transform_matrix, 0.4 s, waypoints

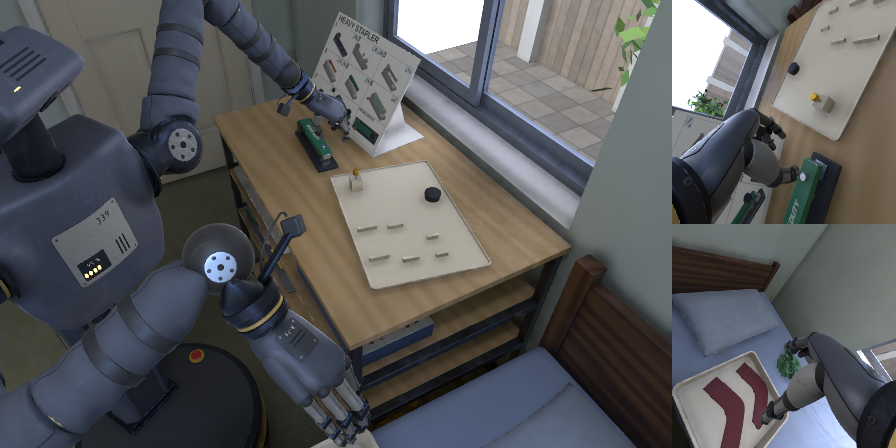R 610 -38 309, 0 0 -100, 100 0 0, 96, tips 15 -12 123, 21 106 124, 4 106 125, -13 107 122, -28 104 102. L 148 683 109, -6 21 -98, -95 -32 -1, 30, tips 15 -16 124, 15 -79 126, 6 -43 74, -10 -40 66, -21 -39 60. Base. Camera 806 -273 880, -41 60 -69, 84 54 -3
right matrix: 0.001 1.000 -0.001 0.610 1.000 -0.001 -0.001 -0.038 -0.001 -0.001 -1.000 0.309; gripper: 0.096; thumb: 0.015 -0.012 0.123; index: 0.021 0.106 0.124; middle: 0.004 0.106 0.125; ring: -0.013 0.107 0.122; little: -0.028 0.104 0.102
left matrix: 0.317 -0.947 -0.059 0.148 -0.923 -0.322 0.211 0.683 -0.218 -0.013 -0.976 0.109; gripper: 0.030; thumb: 0.015 -0.016 0.124; index: 0.015 -0.079 0.126; middle: 0.006 -0.043 0.074; ring: -0.010 -0.040 0.066; little: -0.021 -0.039 0.060
base: 0.000 0.000 0.000

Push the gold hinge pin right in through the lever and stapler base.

right matrix: 0.001 1.000 -0.001 0.610 1.000 -0.001 0.000 -0.038 0.000 -0.001 -1.000 0.310
left matrix: -0.111 -0.993 0.048 0.214 -0.930 0.121 0.347 0.651 -0.350 -0.007 -0.937 0.110; gripper: 0.026; thumb: 0.015 -0.018 0.124; index: 0.014 -0.075 0.126; ring: -0.010 -0.040 0.065; little: -0.021 -0.039 0.059
